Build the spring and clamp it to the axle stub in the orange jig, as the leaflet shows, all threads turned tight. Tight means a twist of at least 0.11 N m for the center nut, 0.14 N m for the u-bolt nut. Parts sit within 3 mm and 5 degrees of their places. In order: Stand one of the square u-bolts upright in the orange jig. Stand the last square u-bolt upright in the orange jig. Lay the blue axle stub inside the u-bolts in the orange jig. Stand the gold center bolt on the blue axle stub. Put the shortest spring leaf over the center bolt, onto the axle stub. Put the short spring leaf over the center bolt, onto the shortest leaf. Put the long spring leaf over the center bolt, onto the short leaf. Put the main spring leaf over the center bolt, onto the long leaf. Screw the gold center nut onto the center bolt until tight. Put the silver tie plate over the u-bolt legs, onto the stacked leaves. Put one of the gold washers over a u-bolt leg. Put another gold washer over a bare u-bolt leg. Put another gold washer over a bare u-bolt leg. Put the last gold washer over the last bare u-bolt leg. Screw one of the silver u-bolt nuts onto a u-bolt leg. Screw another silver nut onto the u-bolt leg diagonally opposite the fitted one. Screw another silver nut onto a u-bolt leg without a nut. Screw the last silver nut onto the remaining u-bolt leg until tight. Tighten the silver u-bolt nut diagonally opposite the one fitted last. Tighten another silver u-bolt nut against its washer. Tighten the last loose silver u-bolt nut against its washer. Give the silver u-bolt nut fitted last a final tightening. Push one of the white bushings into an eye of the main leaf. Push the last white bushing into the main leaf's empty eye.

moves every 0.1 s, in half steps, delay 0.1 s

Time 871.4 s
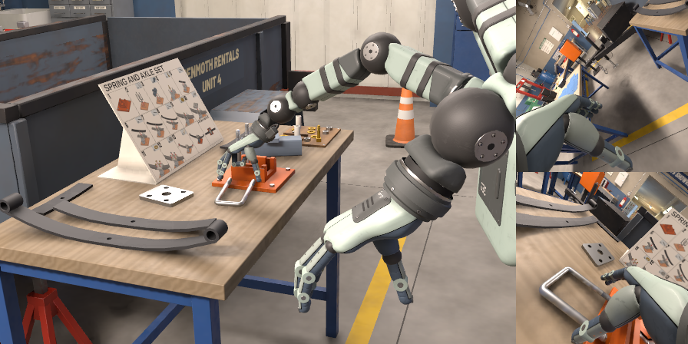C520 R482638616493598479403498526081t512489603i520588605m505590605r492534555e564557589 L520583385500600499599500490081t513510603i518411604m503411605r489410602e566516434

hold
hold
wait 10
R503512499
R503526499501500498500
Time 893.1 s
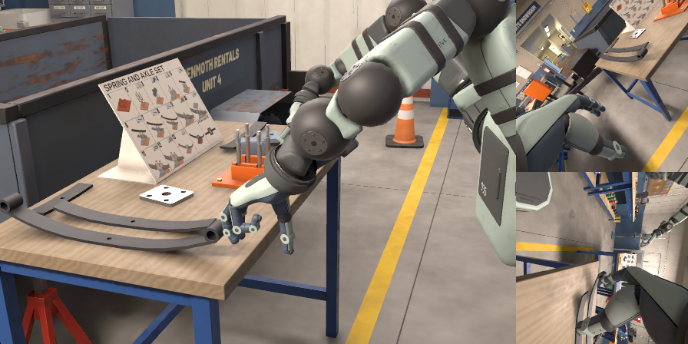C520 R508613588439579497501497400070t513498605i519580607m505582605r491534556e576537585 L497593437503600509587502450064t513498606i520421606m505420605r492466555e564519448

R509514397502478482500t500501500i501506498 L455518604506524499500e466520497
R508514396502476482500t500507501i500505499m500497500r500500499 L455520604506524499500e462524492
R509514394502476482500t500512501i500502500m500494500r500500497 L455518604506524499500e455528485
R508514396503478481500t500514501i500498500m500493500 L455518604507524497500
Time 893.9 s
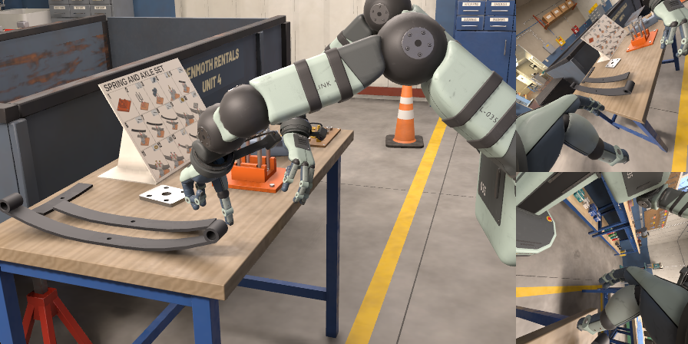C520 R513620541468593484535496406068t513500605i520581606m505580606r492534555e561531560 L475601486512598513561504421072t513503604i520418606m505418605r492466556e546533447

R507514400505480484500 L469510570504518498500
R507512412506482487500 L479506548503512499500
R508510429505484489500 L488502530502506501500
R508506450503488492500 L497498515
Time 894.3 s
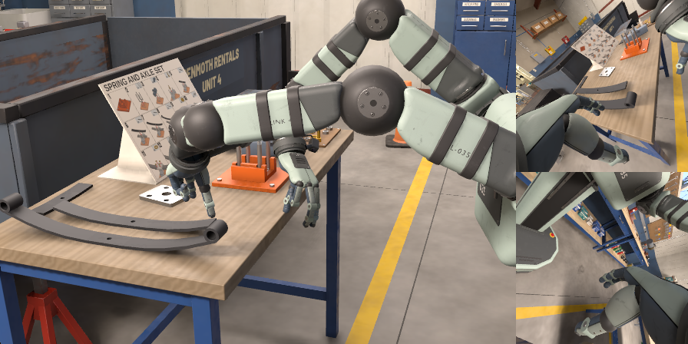C520 R514624522481597484548495412071t513497604i520581605m505581605r492534556e555533547 L469603499515598514551504414072t513503604i520418606m505418605r492466556e535549446

R506502468502494497500 L502498504502502501500
R503500485501498498500
hold
hold
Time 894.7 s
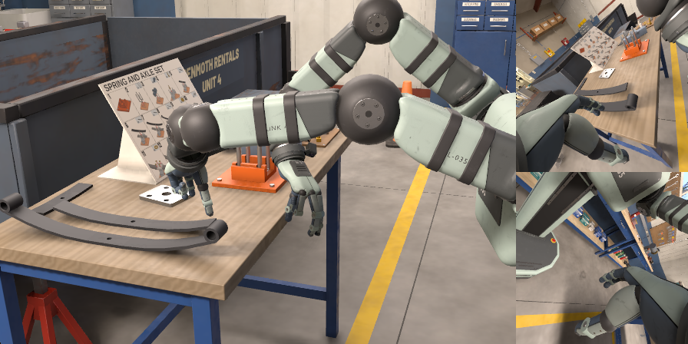C520 R515625516485598485551495414071t513497604i520581605m505581605r492534556e554534542 L468603500515598514550505414072t513503604i520418606m505418605r492466556e534552446

hold
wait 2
L506498499
R502500501 L508498498
hold
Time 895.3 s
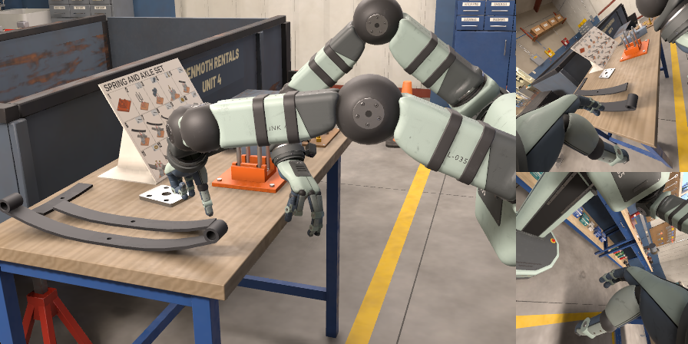C520 R515625516485598485551494414071t513497604i520581605m505581605r492534556e553534543 L468603500515598514550505414072t513503604i520418606m505418605r492466556e534551446

R503500502
hold
hold
B501499499
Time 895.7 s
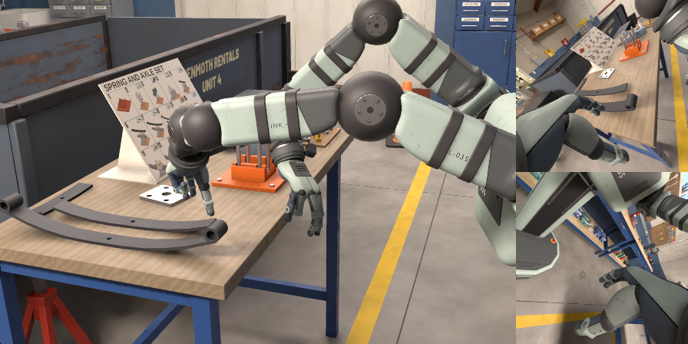C520 R515625517485598485551494414071t513497604i520581605m505581605r492534556e553534543 L469603500515598514550505414072t513503604i520418606m505418605r492466556e534551446

B503494496
B506487492
B510479487
B514471481
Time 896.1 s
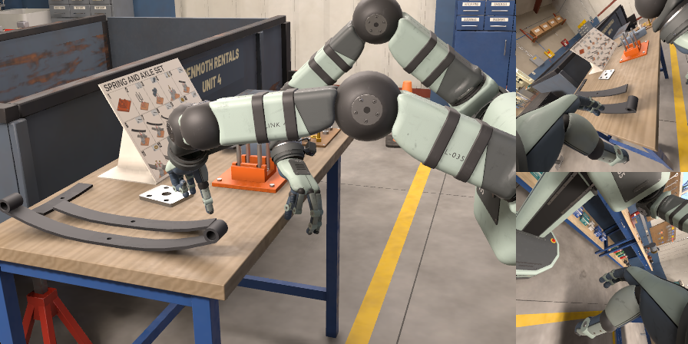C520 R515625519485598485550495414071t513497604i520581605m505581605r492534556e553534546 L468603503515598515549506413072t513503604i520418606m505418605r492466556e533551450

B517464476
B520458472
B522452468
L504496500 B524447465
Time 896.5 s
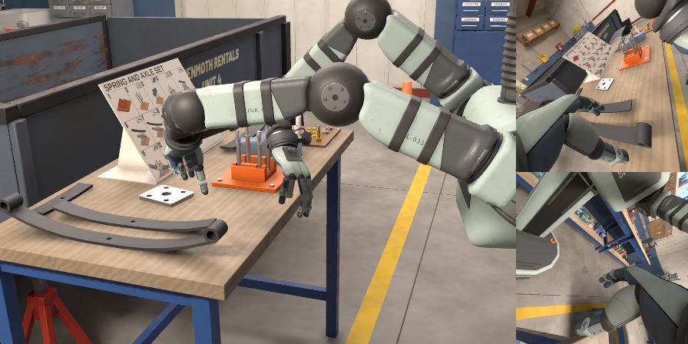C520 R512625542484598486544494410071t513497604i520581605m505581605r492534556e552534566 L464603530516598513543505410072t513503604i520418606m505418605r492466556e525551471

B526443462
B528439460
B529436458
B529435457
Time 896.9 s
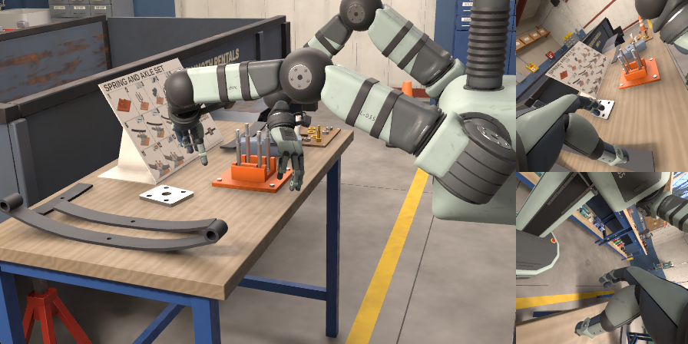C520 R511625574483598488535494407071t513497604i520581605m505581605r492534556e554534598 L463603566517598512535505406072t513503604i520418606m505418605r492466556e517551507

B529435457
B529435457
R502498497 B528436458
B527439460
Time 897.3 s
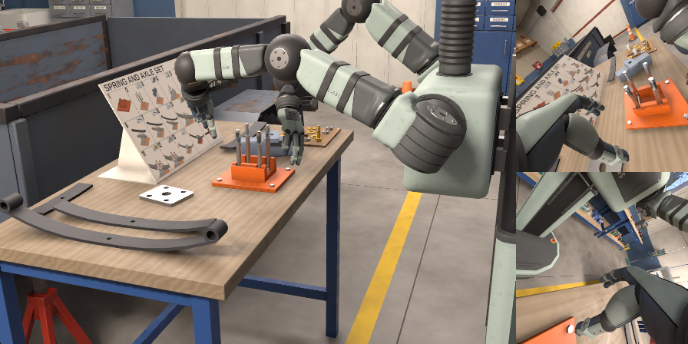C520 R516625622481598490522494403071t513497604i520581605m505581605r492534556e560534635 L466603621519598509521505402072t513503604i520418606m505418605r492466556e512551549

B526443462
B525447464
B522452468
B520458472
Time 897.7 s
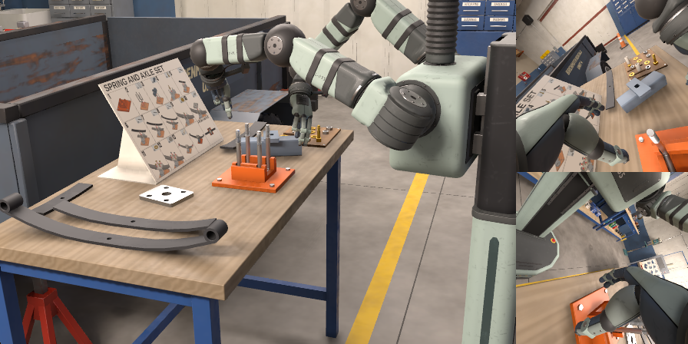C520 R523625656480598492512494401071t513497604i520581605m505581605r492534556e570534667 L474603660519598507511505401072t513503604i520418606m505418605r492466556e512551588

B517464477
B514471481
B510479486
B506487490
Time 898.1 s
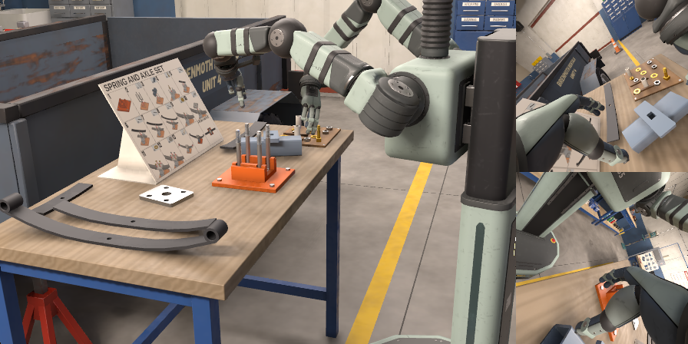C520 R532625683480598494503494400071t513497604i520581605m505581605r492534556e578534687 L484603692520598505502505400072t513503604i520418606m505418605r492466556e515550612

B503494496
hold
hold
hold
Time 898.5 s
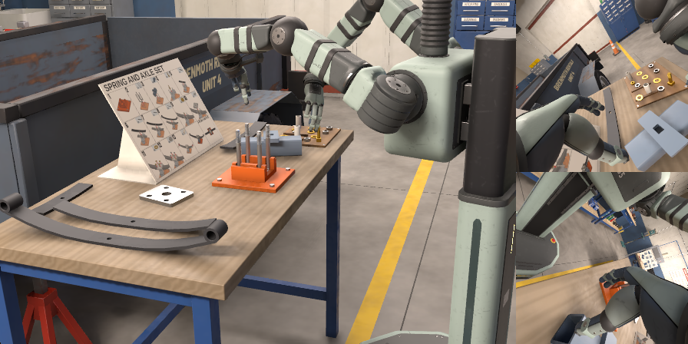C520 R534625688480598494501494400071t513497604i520581605m505581605r492534556e580534691 L486603697520598505501505400072t513503604i520418606m505418605r492466556e515550617

hold
hold
hold
hold
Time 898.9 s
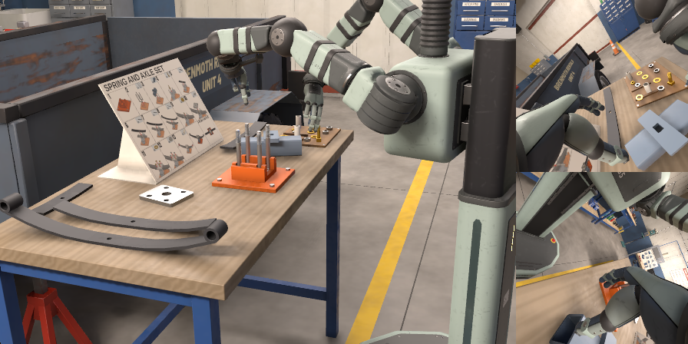C520 R534625688480598494501494400071t513497604i520581605m505581605r492534556e580534692 L486603697520598505501505400072t513503604i520418606m505418605r492466556e515551617

hold
R487502509 L503516495
R471504519 L503538495
R457510530 L502564494
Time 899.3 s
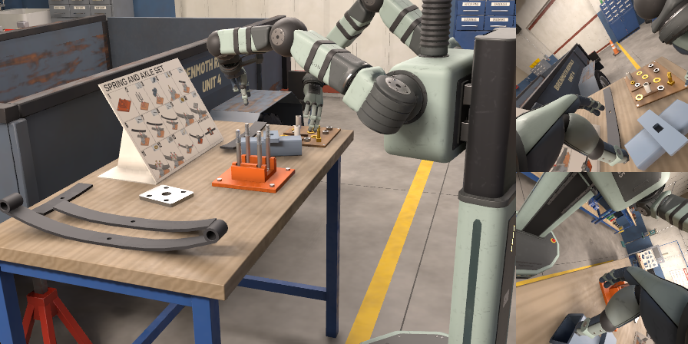C520 R533625688480598494501494400071t513497604i520581605m505581605r492534556e580535693 L486604697520598505501505400072t513503604i520418606m505418605r492466556e515551618

R453514532 L500580493500498500500
R466518523 L503580492
R481518511 L503570492
R494510501 L504548493501500503500
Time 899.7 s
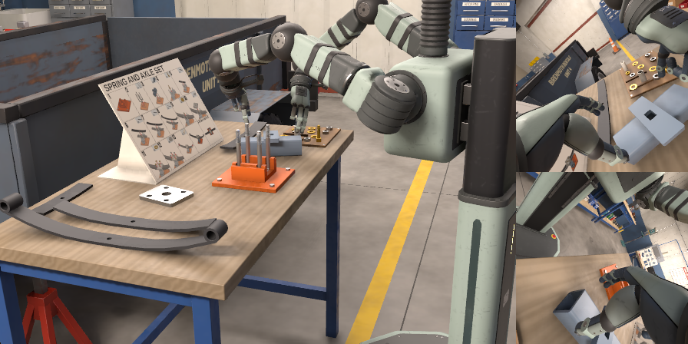C520 R524628694480598494501494400071t513497604i520581605m505581605r492534556e577544699 L485618696520598505501505400072t513503604i520418606m505418605r492466556e516555620

L502530494
L502514497
R501498498 L502506497
hold
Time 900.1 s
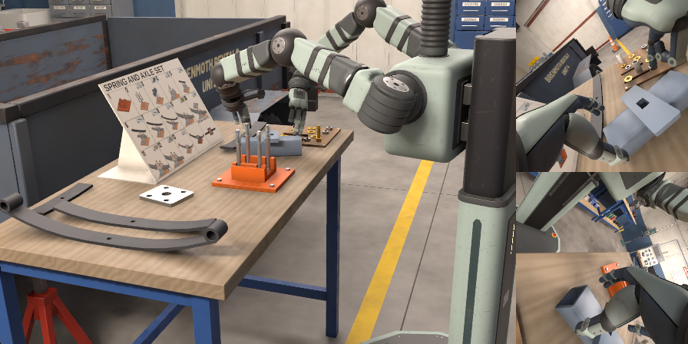C520 R523630695480598494501494400071t513497604i520581605m505581605r492534556e577546700 L485628695519598505501505400072t513503604i520418606m505418605r492466556e516558622

hold
hold
hold
hold
R501514498501498498500 L503514499
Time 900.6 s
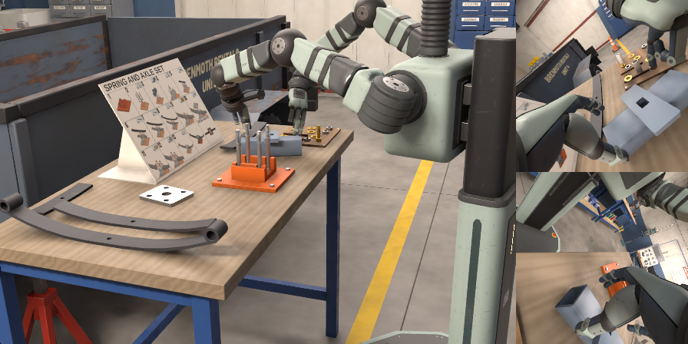C520 R523630695480598494501494400071t513497604i520581605m505581605r492534556e577546700 L485628695519598505501505400072t513503604i520418606m505418605r492466556e516558622

R501530498 L501530498
R500542496 L501540498
R499540497502500501500 L501540498501498498500
R500532496 L502530497
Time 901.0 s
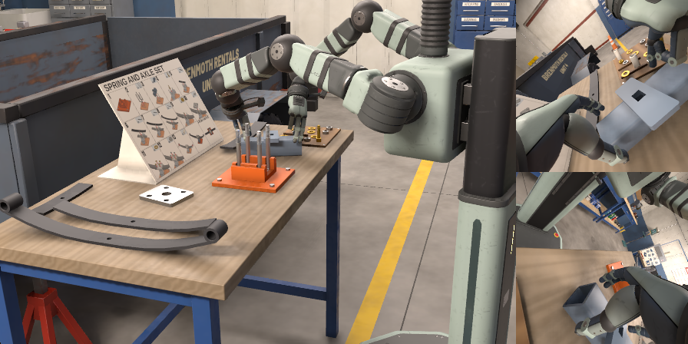C520 R523635695481598494502495400071t513497604i520581605m505581605r492534556e575549700 L485633696519598505501505400072t513503604i520418606m505418605r492466556e515561623

R502520497 L502518497
L502508497
R503502499
hold
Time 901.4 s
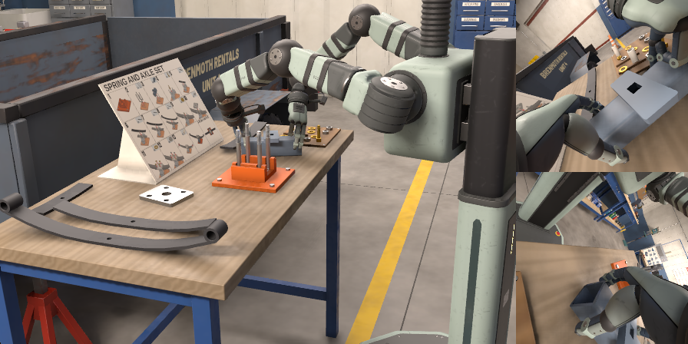C520 R523640695480598495502495400071t513497604i520581605m505581605r492534556e573552700 L485638696520598506502505400072t513503604i520418606m505418605r492466556e514564623

hold
Rt500502500i500499500m500499500 Lt500498500i500501500m500502500
Rt500506500i500496500m500495500 Lt500495500i500504500m500505500
Ri500496500 Lt500495500m500505500
Rt500505500i500496500m500495500 Lt500495500i500504500m500505500
Rt500505500i500496500m500495500 Lt500495500i500504500m500505500
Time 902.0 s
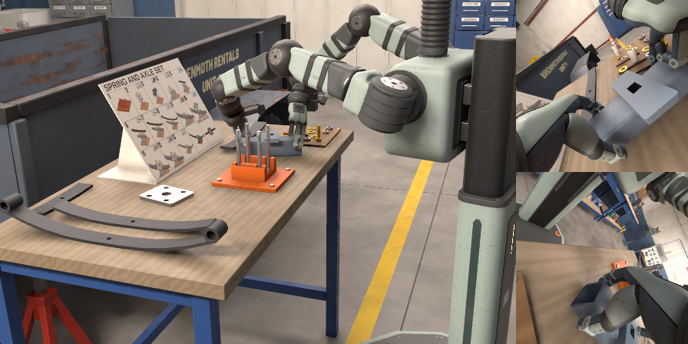C520 R523640695480598495502495400064t513502604i520578605m505578605r492534556e573552700 L485638696520598506502505400064t513499605i520422606m505422605r492466556e514564623

Rt500505500i500496500m500495500 Lt500495500i500504500m500505500
Rt500505500i500496500m500495500 Lt500495500i500504500m500505500
Rt500505500i500496500m500495500 Lt500495500i500504500m500505500
Rt500505500i500496500m500495500 Lt500496500i500504500m500505500
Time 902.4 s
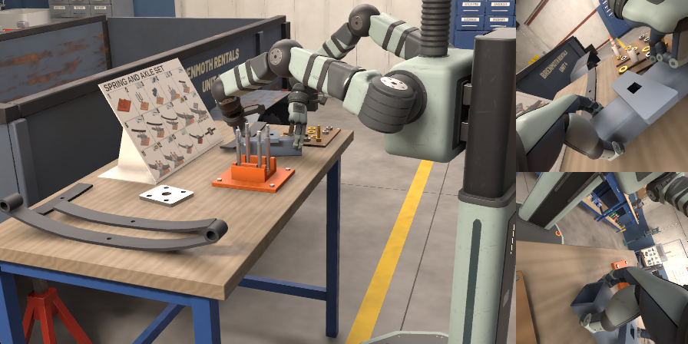C520 R523640695480598495502495400052t513507604i520573605m505571605r492534556e573552700 L485638696520598506502505400053t513493605i519427606m505429605r492466556e514564623

Rt500505500i500496500m500499500 Lt500496500i500504500m500505500
Rt500499500i500496500 Lt500501500i500504500m500499500
Rt500505500i500498500m500497499 Li500504500m500499500
Rt501519497i499491499m500489497r500500498 Lt500499500i501500500m500501500
Rt502532492i499485498m500483496 Lt501485499i500506500m500508499r500500499
Rt503536489i499482497m500482495r500500497 Lt502472495i499513499m500515497r500500497
Rt503536489i499481497m499481495 Lt503464490i498518497m500518495
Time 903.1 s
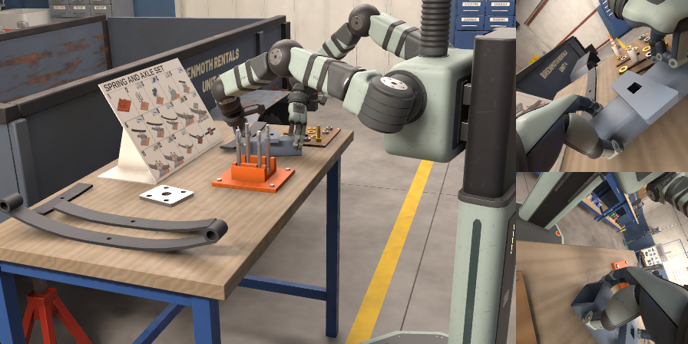C520 R523640695480598495502495400045t513511604i520569605m505569605r492534554e573552700 L485638696520598506502505400048t513491605i520431606m505431605r492466556e514564623

Rr500500498
R502494497m499480495r500500498 L504496498t503464489i499519496m499519494r500500498
R502492497r500500498 L504492498r500500498
R501486498 L504486498r500500498
R501480498m500481495r500500498 L504480498r500500498
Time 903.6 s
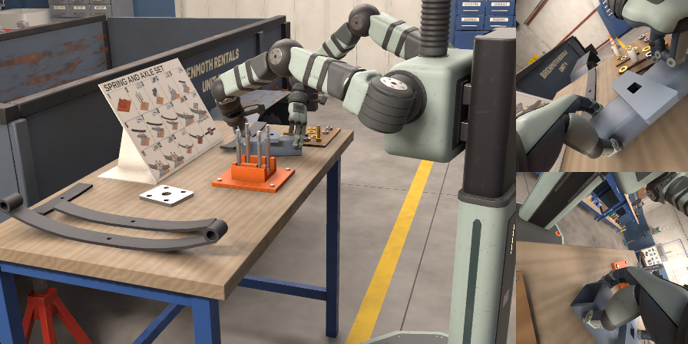C520 R523640695480598495502495400045t513512605i520569605m505569605r492534551e573552700 L485638696520598506502505400045t513489605i520432606m505432605r492466552e514564623

R502474497 L504472498
R503470495 L505468496r500500498
R503464495r500501498 L502462497
R503466495 L502464497
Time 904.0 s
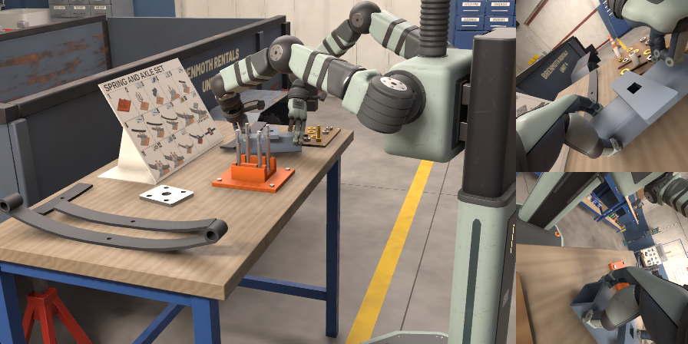C520 R522637696480598495502495400045t513511605i520569605m506569605r492534549e574549700 L485635696520598505502505400045t513489605i520432606m505432605r492466550e515561623

R502476497 L502474497r500499498
R504486498 L502486497
Rr499501499 L502490497
hold
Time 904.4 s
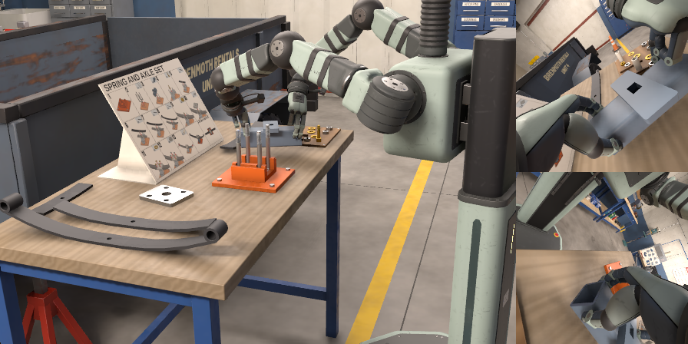C520 R522633695480598495502495400045t513511605i520569605m506569605r492535548e575547699 L485631696520598505502505400045t513489605i520432606m505432605r492466548e515559622

R503494495 Lr500499500
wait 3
R503494495
R504494493
hold
